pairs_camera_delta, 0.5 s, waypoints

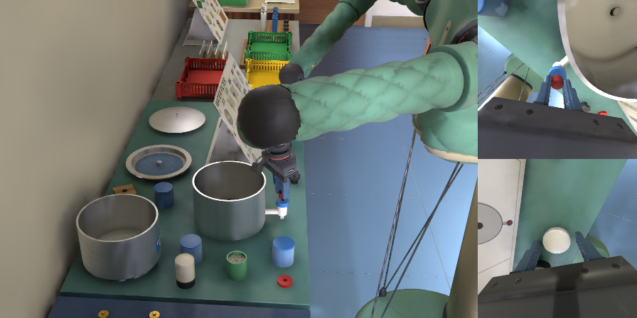R 181 -108 2187, 0 86 52, 90 -23 38, 68. L 122 92 1705, 12 81 57, -51 -44 74, 23. Base. Camera 1058, 0 -86 -52

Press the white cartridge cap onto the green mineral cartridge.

R: position x=-1 y=+0 z=-1 rotation rx=+0.3 ry=-0.4 rz=-0.3 grip=-28 | L: position x=+0 y=+0 z=+1 rotation rx=+0.2 ry=-0.6 rz=+0.0 grip=+10 | base forward=+0 left=+0 turn_left=+0.1
